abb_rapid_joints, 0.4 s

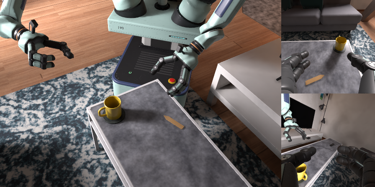R joints 24 42 -3 86 38 94 -87, 686 -241 767, 32 94 -14, 93 -28 25, 57, tips 0 -46 174, 15 33 161, -15 33 161. L joints 14 29 4 140 122 35 -108, 540 127 614, 55 -55 -62, -69 -73 3, 112, tips 0 68 177, 15 -66 178, -15 -66 178. Torso joints 202. Camera 1311 224 1378, -65 -16 -74, -26 97 2
T_ROB_R: MoveAbsJ [23.9,41.7,-3.3,86.2,38.5,94.5,-87.4], vmax, fine, tool0;
T_ROB_R: g_MoveTo 56.8;
T_ROB_R: Set_thumb [0.0,-46.3,174.0];
T_ROB_R: Set_index [15.2,33.0,160.7];
T_ROB_R: Set_middle [-15.2,33.0,160.7];
T_ROB_L: MoveAbsJ [14.3,28.7,4.2,140.5,122.5,34.8,-108.4], vmax, fine, tool0;
T_ROB_L: g_MoveTo 112.1;
T_ROB_L: Set_thumb [0.0,68.3,176.8];
T_ROB_L: Set_index [15.2,-66.4,177.7];
T_ROB_L: Set_middle [-15.2,-66.4,177.7];
Set_torso [201.8];

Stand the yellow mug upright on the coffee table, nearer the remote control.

T_ROB_R: MoveAbsJ [23.9,41.7,-3.3,86.1,38.4,94.6,-87.4], vmax, fine, tool0;
T_ROB_R: g_MoveTo 38.9;
T_ROB_R: Set_thumb [0.0,-33.0,161.8];
T_ROB_R: Set_index [15.2,28.7,159.8];
T_ROB_R: Set_middle [-15.2,28.7,159.8];
T_ROB_L: MoveAbsJ [-6.6,32.9,-2.1,139.1,150.2,31.8,-116.1], vmax, fine, tool0;
T_ROB_L: g_MoveTo 113.0;
T_ROB_L: Set_thumb [0.0,68.7,176.7];
T_ROB_L: Set_index [15.2,-66.9,177.5];
T_ROB_L: Set_middle [-15.2,-66.9,177.5];
